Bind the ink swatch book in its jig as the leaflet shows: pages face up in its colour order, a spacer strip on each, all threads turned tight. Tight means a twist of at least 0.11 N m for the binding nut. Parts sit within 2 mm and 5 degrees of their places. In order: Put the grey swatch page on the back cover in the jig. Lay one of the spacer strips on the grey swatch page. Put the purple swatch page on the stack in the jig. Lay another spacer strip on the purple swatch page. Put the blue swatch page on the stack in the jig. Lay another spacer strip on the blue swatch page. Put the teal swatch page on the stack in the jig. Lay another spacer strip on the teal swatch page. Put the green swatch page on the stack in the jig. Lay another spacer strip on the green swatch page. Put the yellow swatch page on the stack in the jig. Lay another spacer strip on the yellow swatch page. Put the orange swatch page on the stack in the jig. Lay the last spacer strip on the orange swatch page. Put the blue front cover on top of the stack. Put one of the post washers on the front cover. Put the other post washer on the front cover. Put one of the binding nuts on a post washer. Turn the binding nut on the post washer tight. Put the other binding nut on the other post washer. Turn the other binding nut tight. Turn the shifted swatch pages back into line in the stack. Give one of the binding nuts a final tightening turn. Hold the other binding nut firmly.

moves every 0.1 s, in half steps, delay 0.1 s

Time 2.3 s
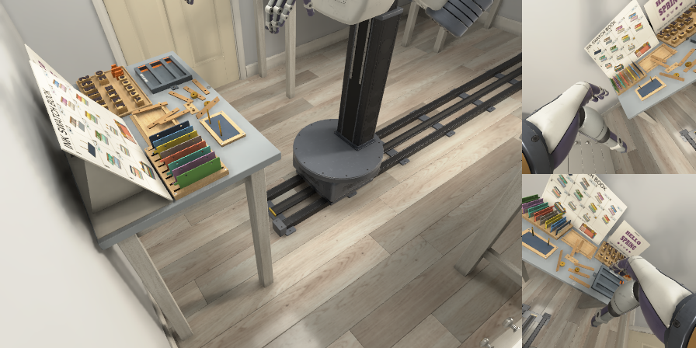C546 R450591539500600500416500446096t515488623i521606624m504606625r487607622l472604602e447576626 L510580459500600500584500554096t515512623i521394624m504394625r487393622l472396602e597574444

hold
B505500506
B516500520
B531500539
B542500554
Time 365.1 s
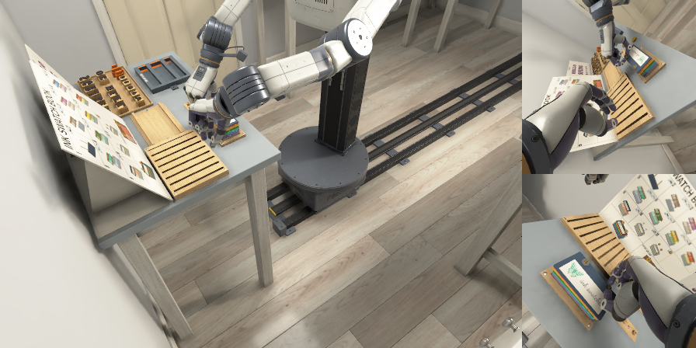C546 R447649466499600500439500420003t518533607i519558608m507544566r490542559l478541553e446633561 L459628411469595492553511416013t515467625i524440625m507439626r490460566l479461560e541594448

Rt500501500i500499500
Rt500499500i500501500
Rt500496501i500503500
Rt500494502i500506500
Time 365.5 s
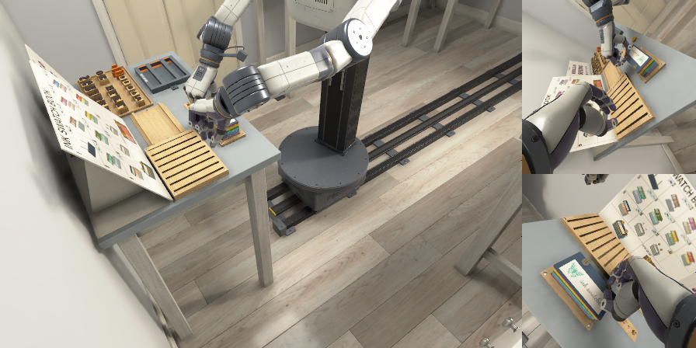C546 R447649466499600500439500420005t518532607i518560608m507544566r490542559l478541553e446633561 L459628411469595492553511416013t515467625i524440625m507439626r490460566l479461560e541594448

Rt500495500i499508500m500499504r500499503l500499502
Rm500499505r500498503l500499504
Ri499503500m500500506r500498504
Rm500500504r500499503l501500504
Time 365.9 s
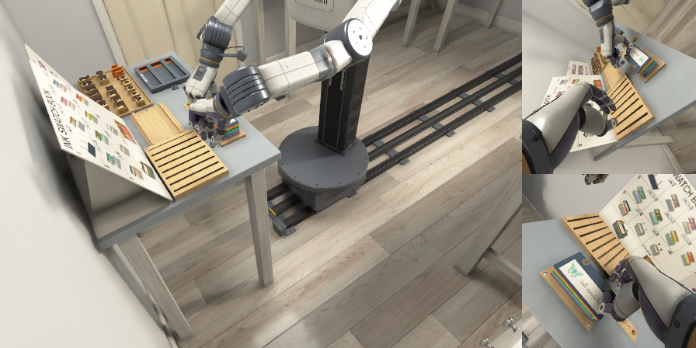C546 R447649466499600500439500420014t518527607i518567608m507543571r490540562l478539557e446633561 L459628411469595492553511416013t515467625i524440625m507439626r490460566l479461560e541594448

Rl501500502
R500496500r500500502
R500472500m500500501l500500501
R500448500r500501501
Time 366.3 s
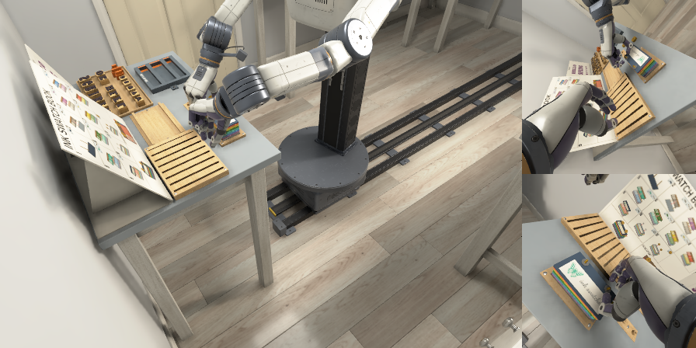C546 R447648466499600500439500421014t518526607i517567608m507543574r490539565l479539559e446632560 L459628411469595492553511416013t515467625i524440625m507439626r490460566l479461560e541594448

R500456500r500501501
hold
R500500500
hold
hold
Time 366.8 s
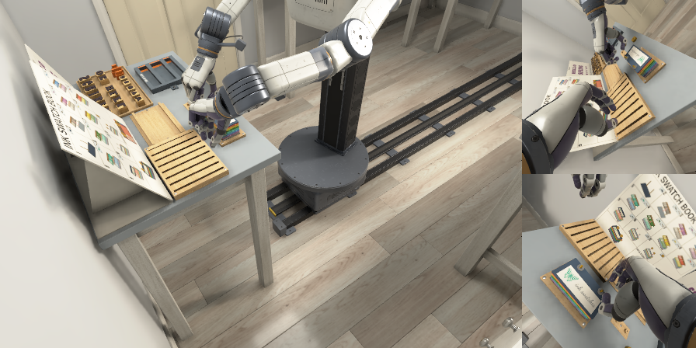C546 R447642466499600500439500420014t518526607i517567608m507543574r490540566l478539560e445630559 L459628411469595492553511416013t515467625i524440625m507439626r490460566l479461560e541594448

Rt500498504i500504506m499500504
Rt500488513i500516515m499505522
Rt499474517i502529516m498528544
Rt500470512i503529509m499552543
Rt499475503i506520501m500551525
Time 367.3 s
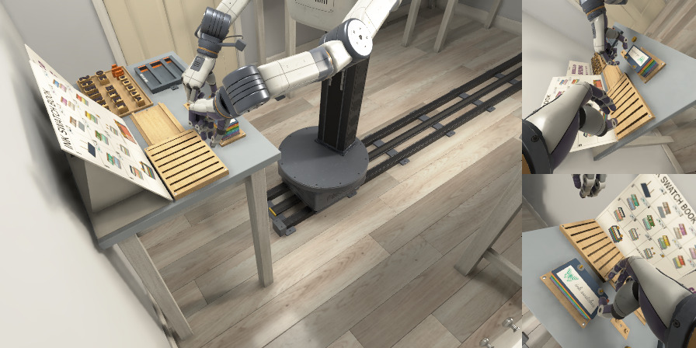C546 R447642466499600500439500420052t517508623i518592625m504558611r490540566l478539560e445630559 L459628411469595492553511416013t515467625i524440625m507439626r490460566l479461560e541594448

Rt498487499m503536507
Rt498493498i503503499m502517500
hold
hold
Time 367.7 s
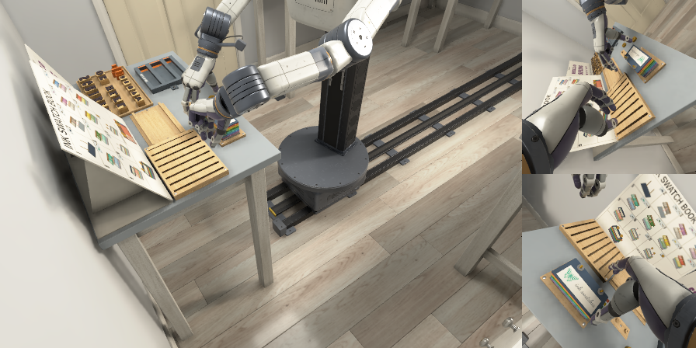C546 R447642466499600500439500420096t516489623i523604625m506605625r490540566l478539560e445630559 L459628411469595492553511416013t515467625i524440625m507439626r490460566l479461560e541594448

hold
hold
R493500519500478500500t500511501i501495500m500493500
R484500538500456500500t500518501i501489500m500487500
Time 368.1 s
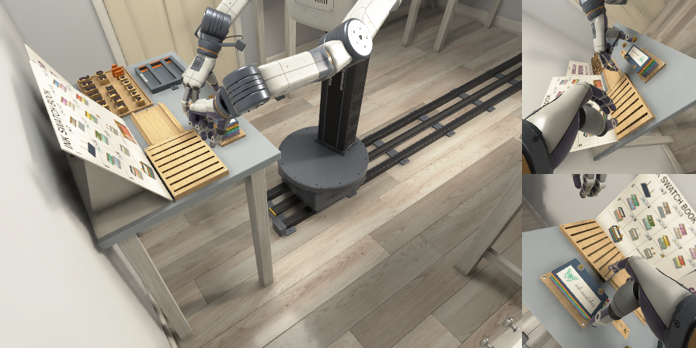C546 R447642467499600500443500418096t516490623i523601626m506605625r490540566l478539560e444630560 L459628411469595492553511416013t515467625i524440625m507439626r490460566l479461560e541594448

R477500550500446500500t499517501m500487500
R477500550499444498500t499514500i500495498m500487500
R478500547499444498500t500513500i500492499m500488500
R478500547500444500500t500512500i500488500m500488500
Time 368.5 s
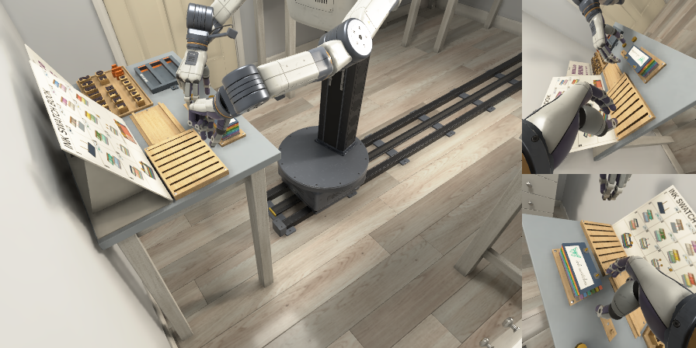C546 R443642477499600500479500402062t515511624i524590625m506587625r490540566l478539560e437630574 L459628411469595492553511416013t515467625i524440625m507439626r490460566l479461560e541594448

R478498547500444500500t500511500i500487500m500488500
R478500547502444499500t500502500i500488500m500489500
R478500547501444497500t500501500i500495500m500495500
R478500547501444497500t500501500i500495500m500496500
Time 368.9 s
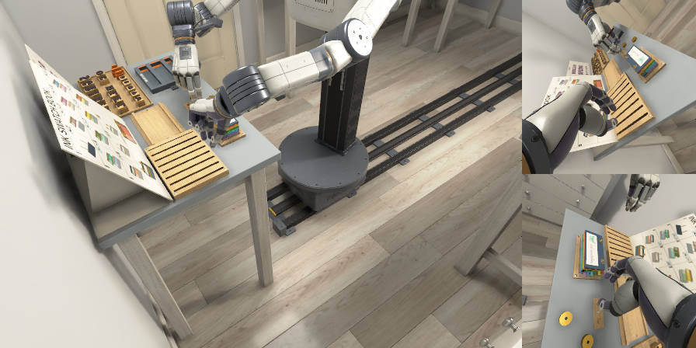C546 R438642487499600500518500402041t515519624i524575625m506574625r490540566l478539560e432627584 L459628411469595492553511416013t515467625i524440625m507439626r490460566l479461560e541594448

R478500547500444500500
R478500549500444500500t501500500i500499500m500499500
R478500547500446500500t500505500i500498500m500498500r500500498l501500498
R478500547502446499500t500501500i500499500m500499500r500499500l501500500
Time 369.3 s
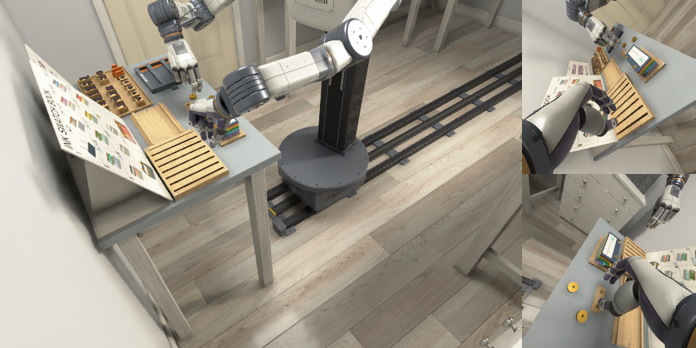C546 R434642496499600499554500416037t515520624i524572625m506572625r490540565l479539559e430624589 L459628411469595492553511416013t515467625i524440625m507439626r490460566l479461560e541594448

R478506547502444499500t500505500i500497500m500498500r500500498l500500498
R481514546502446499500t500499500i500501500m500501500r500500501l500500501
R484534533502460499500t500499500i500501500
R491550519502476499500
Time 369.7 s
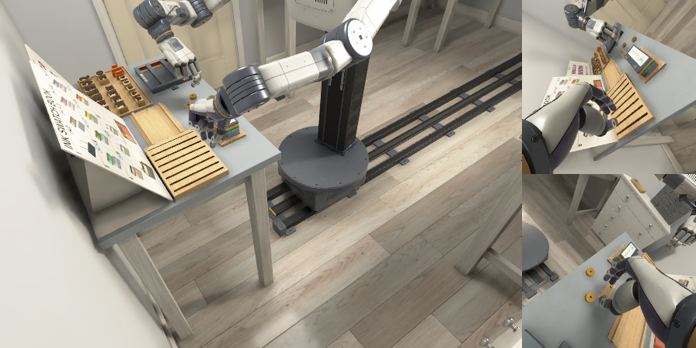C546 R430645505500600500580500440034t515522624i524572625m506571625r490540565l479539559e429622590 L459628411469595492553511416013t515467625i524440625m507439626r490460566l479461560e541594448

R497540508
hold
hold
R500500500
R500504500
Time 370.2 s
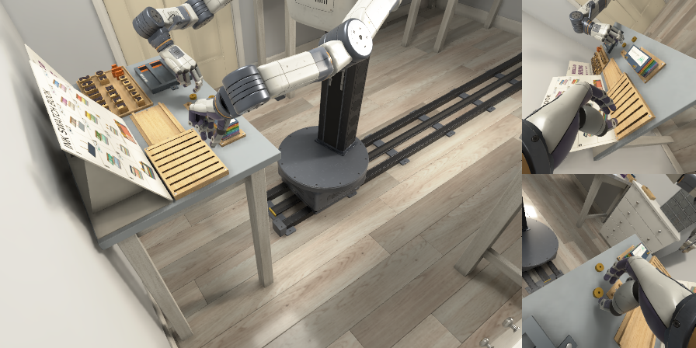C546 R429650506500600500583500444035t515522624i524572625m506572625r490540566l479539560e430624591 L459628411469595492553511416013t515467625i524440625m507439626r490460566l479461560e541594448

R500518500
R500530500
R500534500
R500530500
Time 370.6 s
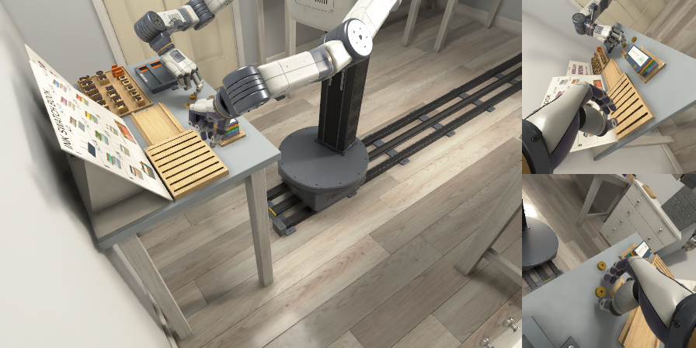C546 R429655506500600501583500444035t515522624i524572625m506572625r490540566l479539560e430625591 L459628411469595492553511416013t515467625i524440625m507439626r490460566l479461560e541594448

R500524500498500501500
R500518500
R500510500
hold
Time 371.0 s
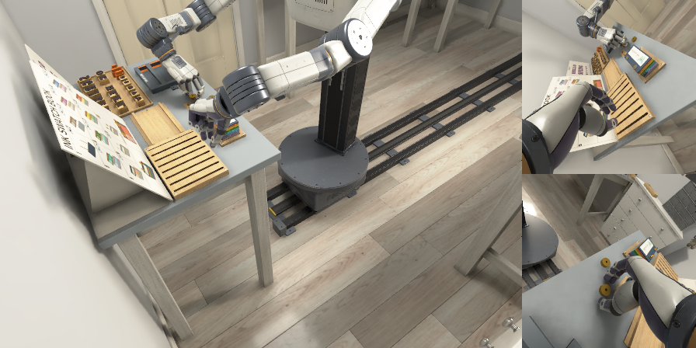C546 R429659506500600500583500444035t515522624i524572625m506572625r490540566l479539560e431627592 L459628411469595492553511416013t515467625i524440625m507439626r490460566l479461560e541594448

hold
Rt500506500i500494500m500495500
Rt500512500i500488500m500489500
Ri500488500m500489500
Rt500503500i499498500m500499500
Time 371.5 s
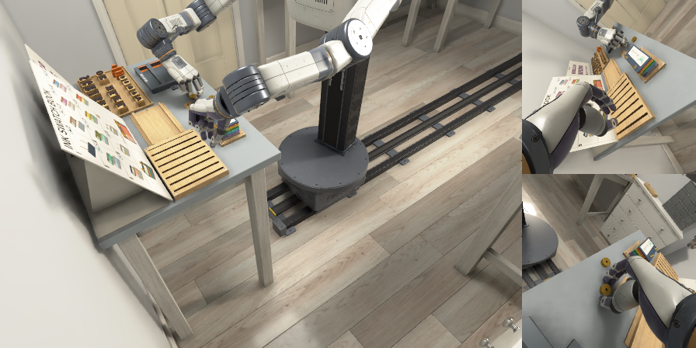C546 R429659506500600500583500444019t515529625i524562626m506564626r490540566l479539560e431627592 L459628411469595492553511416013t515467625i524440625m507439626r490460566l479461560e541594448

Rt501507498i499499499m500498499r500500498l500500498
Rt501512496i499497498m500496497r500500497
Ri499495498r500500497l501500497
Ri499493498m499493497r500500497
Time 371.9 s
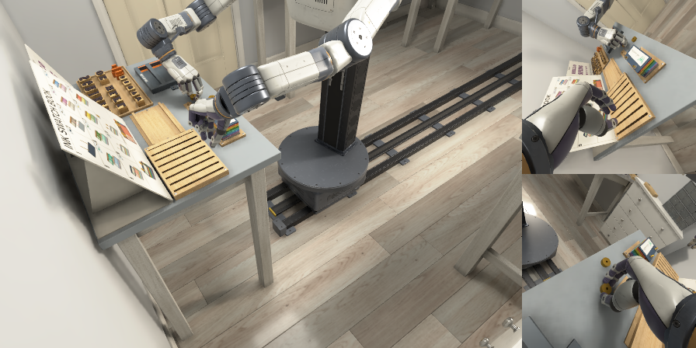C546 R429659506500600500583500444017t515532624i523563625m507564625r490540563l479539557e431627592 L459628411469595492553511416013t515467625i524440625m507439626r490460566l479461560e541594448

Rm499493498r500500497l501501498
Rr500500497l500500498
Rt500511497r500500497l500500498
hold
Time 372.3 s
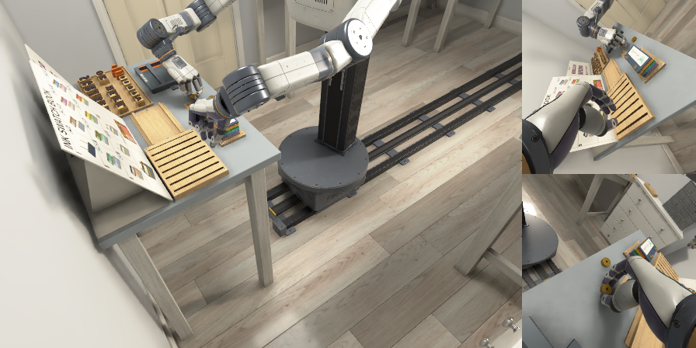C546 R429659506500600500583500444017t515531624i523562625m506563625r490540560l479540555e431627592 L459628411469595492553511416013t515467625i524440625m507439626r490460566l479461560e541594448

R500492500i500495499r500501497l500501498
R500480500
R500464500
R500450500r500501499l500501498
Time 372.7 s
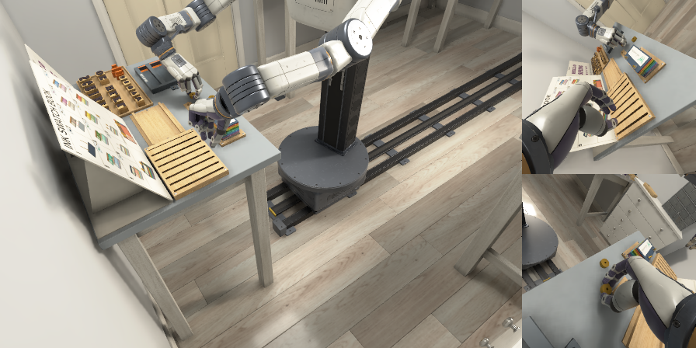C546 R429655506500600500583500443017t515531624i524562625m506564625r490541557l478541553e431626592 L459628411469595492553511416013t515467625i524440625m507439626r490460566l479461560e541594448

R500428500500498500500
R504416494500496500500
R513418470500486500500r499501499
R526434442502472499500
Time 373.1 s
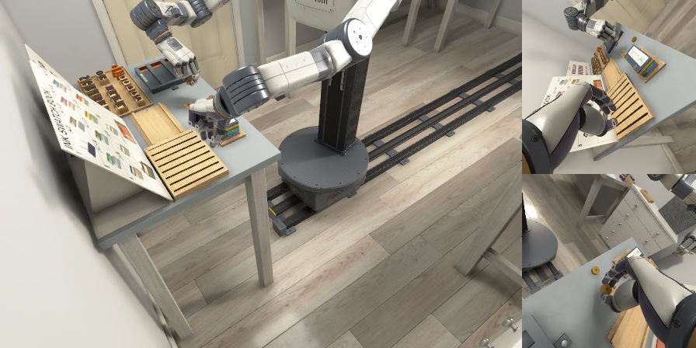C546 R430640504500600499585500447016t515531624i524561625m506564625r490542556l478542551e428620587 L459628411469595492553511416013t515467625i524440625m507439626r490460566l479461560e541594448

R539462416502458499500
R546484402502450499500e516448376
R550498396500448500500e526438374
R547498395500448500500e543432368
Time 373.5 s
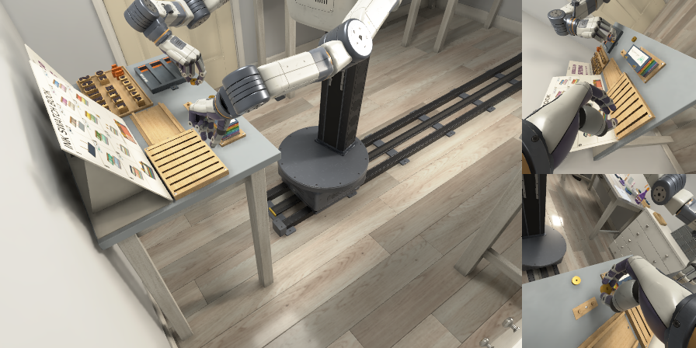C546 R439635486500600501597500477016t515531624i524561625m506564625r490542556l478542551e431610562 L459628411469595492553511416013t515467625i524440625m507439626r490460566l479461560e541594448

R547502400500450500500e558426371
R542506408500454500500e571420380
R528518437498468501500e560444414
R515532469498484501500
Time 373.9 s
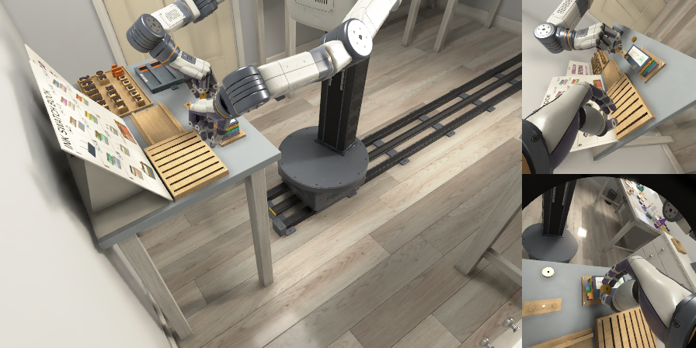C546 R448636468501600501600499509016t515531624i524561625m506564625r490542556l478542551e445595538 L459628410469595492553511416013t515467625i524440625m507439626r490460566l479461560e541594448

R500532491
R497516499
hold
hold
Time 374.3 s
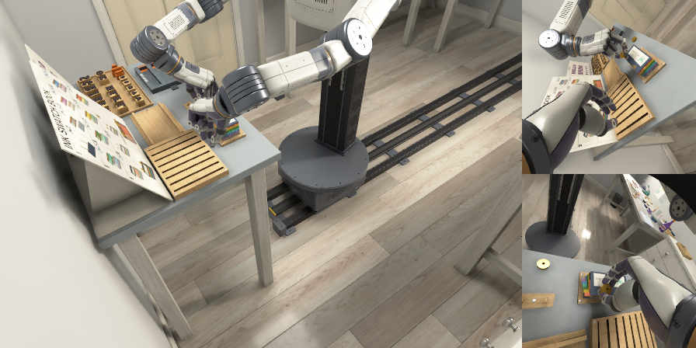C546 R448640467501600500599499511016t515531624i524561625m506564625r490542556l478542551e447596536 L459628411469595492553511416013t515467625i524440625m507439626r490460566l479461560e541594448

R500504500
R496510502
R496512502
R497512499503498501500
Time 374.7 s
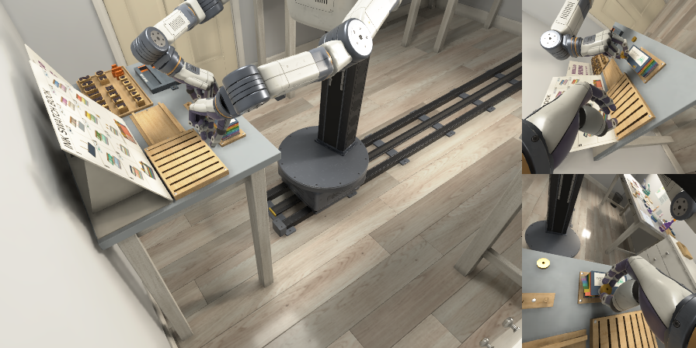C546 R448642467500600500599500511016t515531624i524562625m506564625r490542556l478542551e447597536 L459628411469595492553511416013t515467625i524440625m507439626r490460566l479461560e541594448

R500510500
R502508499500500500500
hold
R498502501
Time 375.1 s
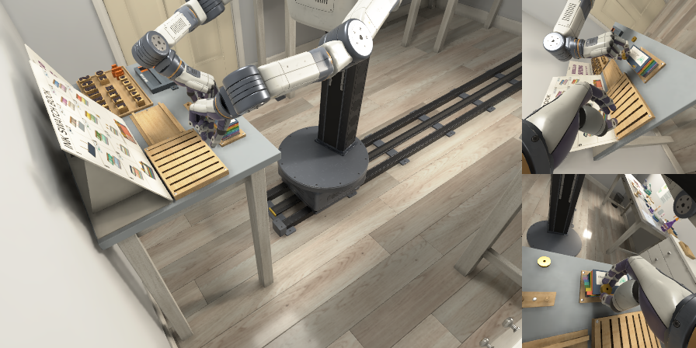C546 R448643467500600501599500511016t515531624i524562625m506564625r490542556l478542551e448597535 L459628411469595492553511416013t515467625i524440625m507439626r490460566l479461560e541594448

hold
hold
hold
hold
R500504500502500499500
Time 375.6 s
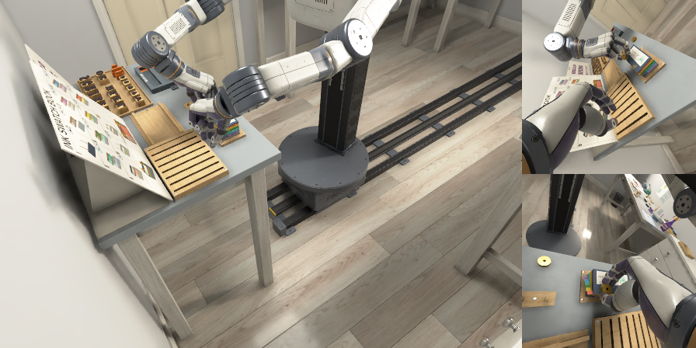C546 R448644467500600501599500511016t515531624i524562625m506564625r490542556l478542551e447597535 L459628411469595492553511416013t515467625i524440625m507439626r490460566l479461560e541594448

R500506500501500497500
R500504500
hold
hold
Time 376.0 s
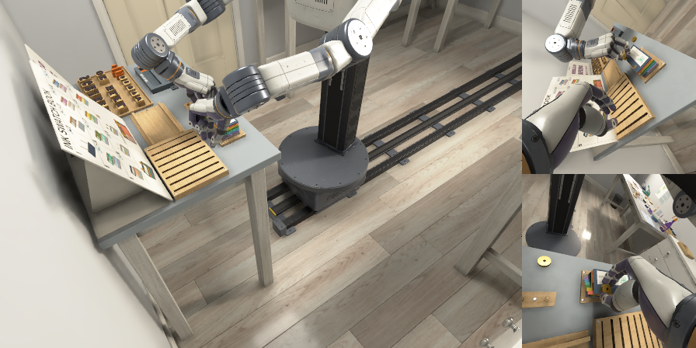C546 R447644467501600501599498511016t515531624i524562625m506564625r490542556l478542551e448597535 L459628411469595492553511416013t515467625i524440625m507439626r490460566l479461560e541594448

Rt500505499i499498499m500497499
Rt501500500i500500501m500499500
Rt500498500i500502500m500502500
Rt500496500i500504500m500504500
hold
Rt500498500i500504500r500500501l500500501
Rt500499500r500500503l500499504
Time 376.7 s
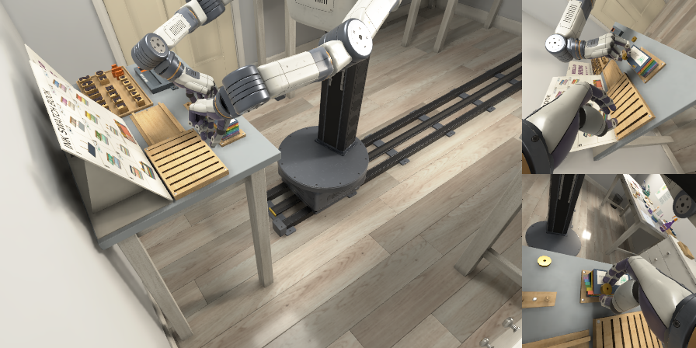C546 R447644467501600501599498511025t514527624i524566625m506568625r490542556l478542551e448597535 L459628411469595492553511416013t515467625i524440625m507439626r490460566l479461560e541594448

Rr500499503l500499503
Rt500499500r500498506l501498505
R504502498499500503500r500500504l500500503
R505502498497500503500r500500503l500500503
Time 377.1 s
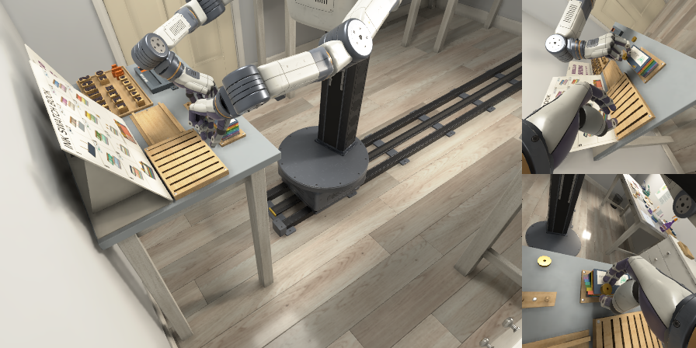C546 R448644467501600501599499511027t514526624i524568625m506568625r490540562l478540556e448597535 L459628411469595492553511416013t515467625i524440625m507439626r490460566l479461560e541594448

Rr500500502l501500502
Rr500500502l501500501
Rr500500502l501500501
Rr500500502l500499501
Rt501504500i500495500m501495500
hold
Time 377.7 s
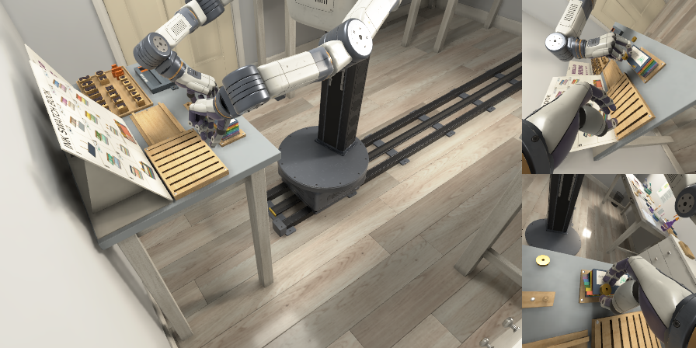C546 R448645466500600500599500511027t514526624i524568625m506568625r490541565l478539559e447598536 L459628411469595492553511416013t515467625i524440625m507439626r490460566l479461560e541594448

Ri500495500m500495500
Rt501500500i499500500m499500500
Rt500504499i499498499m500498499r500500499
Rt501509498i499496499m500497498r500500497l501501497
R500502500500522500500m500496498
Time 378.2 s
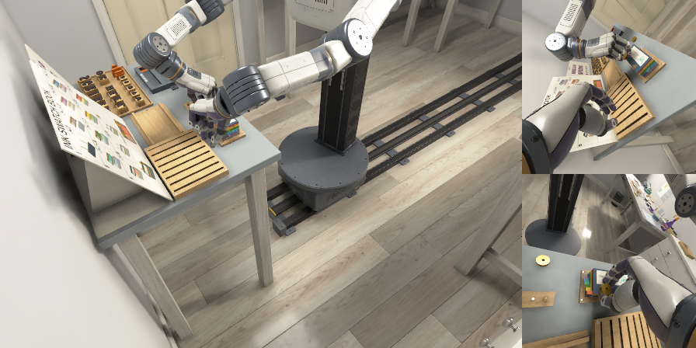C546 R448645466500600500599500511020t515529624i523563625m506563625r490541565l478539559e447598536 L459628411469595492553511416013t515467625i524440625m507439626r490460566l479461560e541594448

R500502500500564500500t500509498i500495499m500496499r500500497
R499502503500598500500m500496499r500500497l501501498e429556605
R499500503499612498500t501509498i499496499m500496499l501500498
R499500503499614498500r500500497l500500498
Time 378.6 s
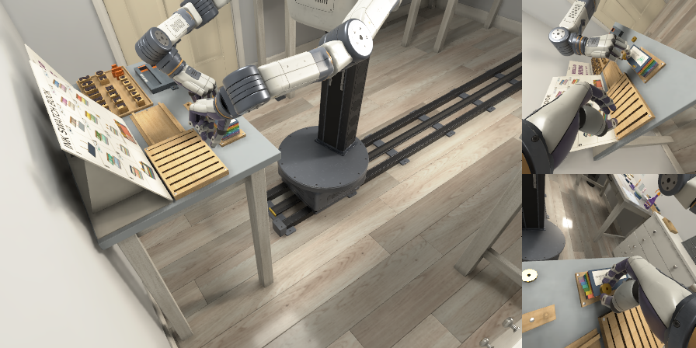C546 R448645466499600501593501464017t514530624i524562625m506563625r490541561l479540555e436607553 L459628411469595492553511416013t515467625i524440625m507439626r490460566l479461560e541594448

R501502502497610499500
R503502501498606501500t503508498m500495498r500501497l500500498
R503502501500604500500e486520552
R502502499500604500500r500501498l500501498
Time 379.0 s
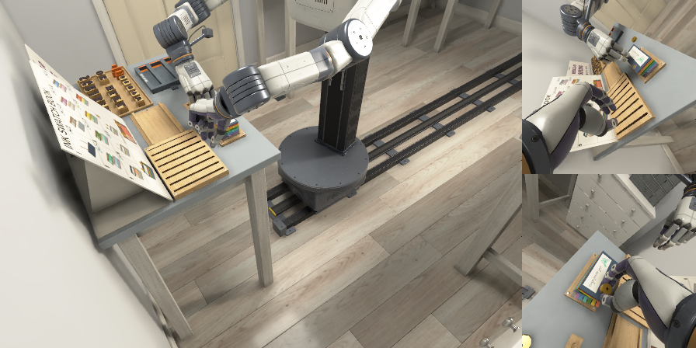C546 R448645467500600501542501409017t514530624i524562625m506563625r490541558l478540553e430613568 L459628411469595492553511416013t515467625i524440625m507439626r490460566l479461560e541594448

R502502499500604500500
R502502499498606501500
R502502499498608501500t503508498r500501499l500501499
R502502499501614502500
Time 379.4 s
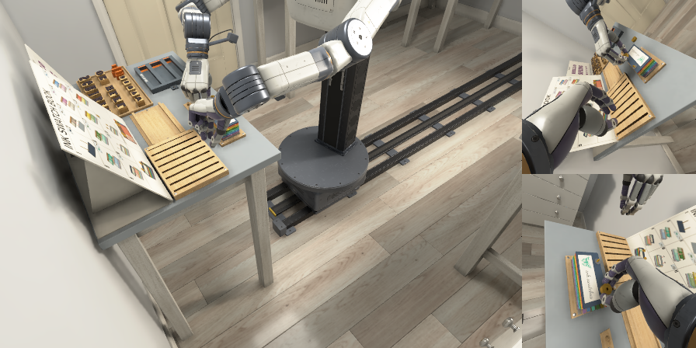C546 R448645467501600500471500404017t514530624i524562625m507563625r490542557l478541552e432616567 L459628411469595492553511416013t515467625i524440625m507439626r490460566l479461560e541594448

R502502499503616501500
R504502498503618501500e553504414
R504502498503616501500e545472409
R504502498503616501500e538444410
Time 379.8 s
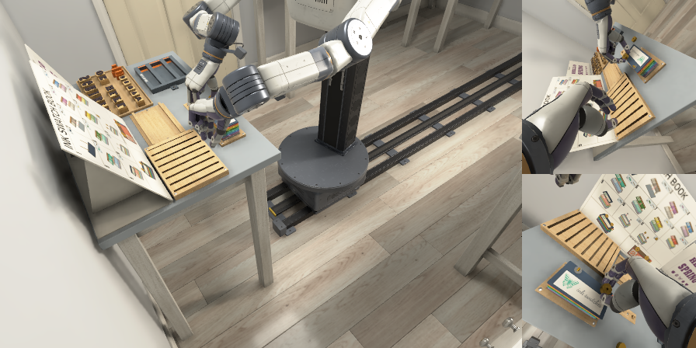C546 R448645467501600499411501455017t515530624i524562625m507563625r490542556l478542551e441616551 L459628411469595492553511416013t515467625i524440625m507439626r490460566l479461560e541594448

R503502497503612501500e530408412
R503502497503610501500e530378416
R500500500503586503500e528396437
R500498500503548501500
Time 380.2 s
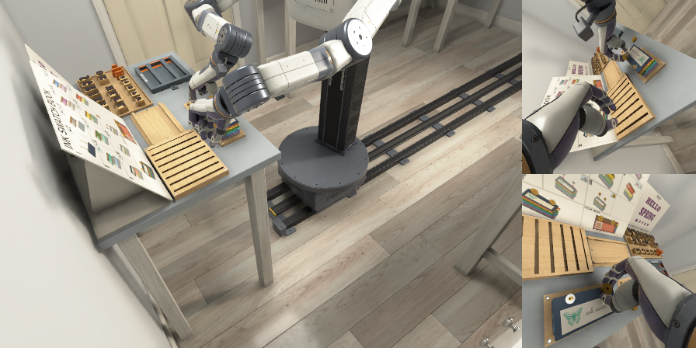C546 R448645466500600499404501529017t515531624i524562625m507564625r490542556l478542551e447596536 L459628411469595492553511416013t515467625i524440625m507439626r490460566l479461560e541594448

hold
hold
hold
Rt500504499i500498499m500497499
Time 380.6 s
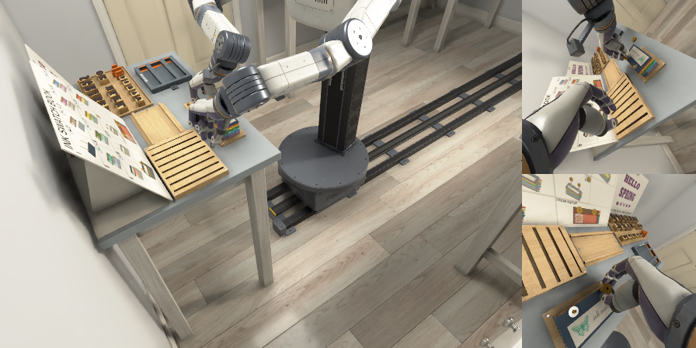C546 R448645466500600500409500541017t516531624i524562625m507563625r490542556l478542551e448595535 L459628411469595492553511416013t515467625i524440625m507439626r490460566l479461560e541594448

Rt499500500i500499500m500501500
Rt500498500i500502500m500502500
Rt500496500i500504500m500504500
hold
Rt500499500
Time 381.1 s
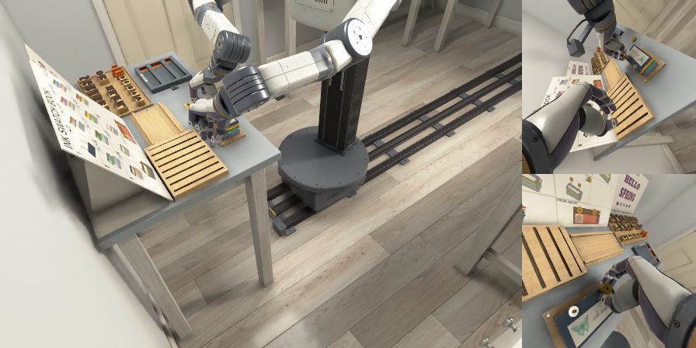C546 R449645466500600500409500541023t516528624i524565625m507567625r490542556l478542551e448595535 L459628411469595492553511416013t515467625i524440625m507439626r490460566l479461560e541594448

Rt500499500i500502500r500500503l501498502
Rr500499504l500499503
R500500500498476501500r500500505l501498506e480474514
R500500500498434501500t499499500r500500504l500499503e454440534
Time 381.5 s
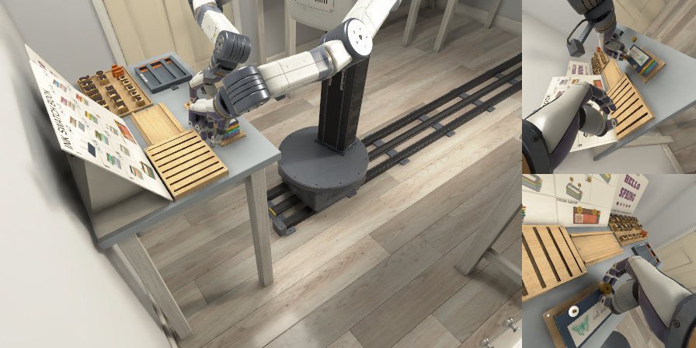C546 R449645466500600499407500536027t516526624i524568625m507568625r490542560l478540554e446593536 L459628411469595492553511416013t515467625i524440625m507439626r490460566l479461560e541594448

R499498503500400500500r500500504l501498503e436434558
R500500504502388499500l501499503
R499500503502386499500
R499500503500386500500r500499501
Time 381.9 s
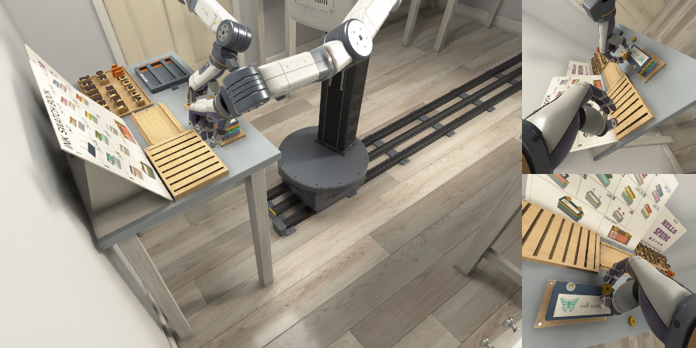C546 R448645466500600501407500463027t515526624i524568625m507568625r490542564l479539558e434584549 L459628411469595492553511416013t515467625i524440625m507439626r490460566l479461560e541594448

R500498500499386498500r500499501
R501498502499386498500l500500501
R498498501497392499500r500499501e468496570
R498498501497402499500
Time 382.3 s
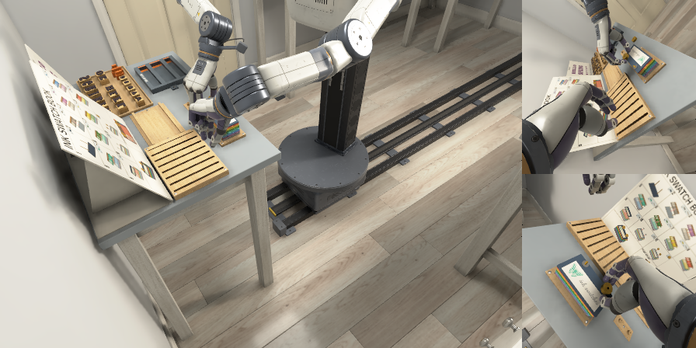C546 R449645467500600501460501408027t515526624i524568625m507568625r490541565l479539559e425584565 L459628411469595492553511416013t515467625i524440625m507439626r490460566l479461560e541594448

R497498499497412499500
R497498499497418499500
R497500497499422498500
R497498497499422498500
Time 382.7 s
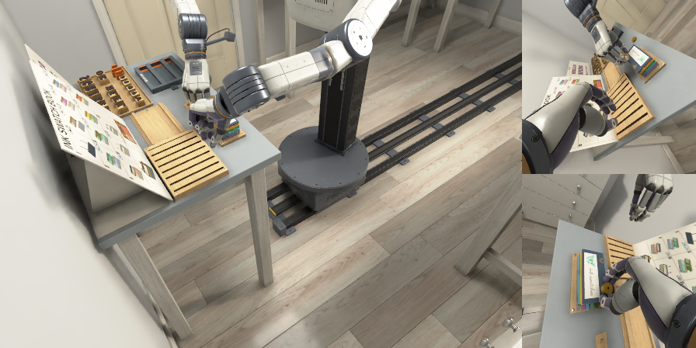C546 R448645467500600500518501402027t515526624i524568625m507568625r490540566l479539560e423585569 L459628411469595492553511416013t515467625i524440625m507439626r490460566l479461560e541594448

R499500498499420498500
R499500498500414500500
R500502500500408500500
R499502498500400500500
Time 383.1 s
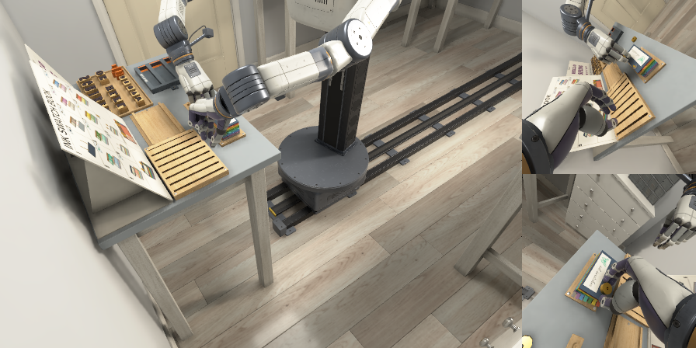C546 R448645467500600501570501428027t515526624i524568625m507568625r490540566l479539560e427592563 L459628411469595492553511416013t515467625i524440625m507439626r490460566l479461560e541594448

R499500498500392500500
R501500497500388500500
R502500499500394500500
R500500500501420502500
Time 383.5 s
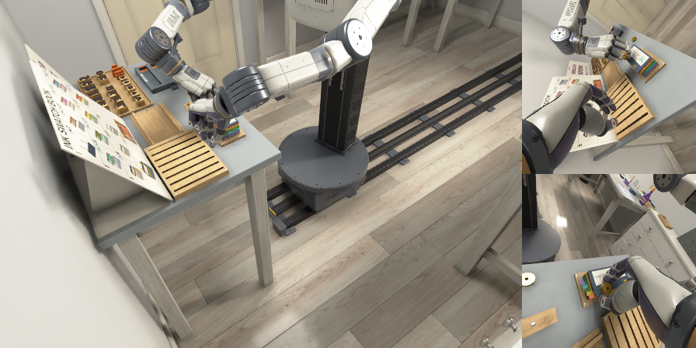C546 R448645466501600500600499495027t515526624i524568625m507568625r490540566l479539560e440594542 L459628411469595492553511416013t515467625i524440625m507439626r490460566l479461560e541594448

R500500500501444502500
R498500501502456504500
R497500499502458504500
R500498500501464502500
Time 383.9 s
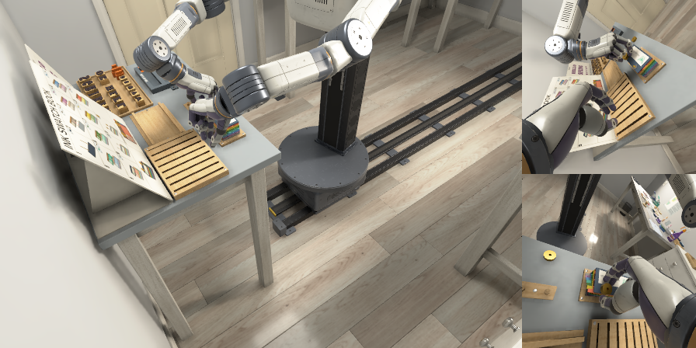C546 R448645466501600500595499531027t515526624i524568625m507568625r490540566l479539560e455591529 L459628411469595492553511416013t515467625i524440625m507439626r490460566l479461560e541594448

R503498501501478502500
hold
hold
R498500501
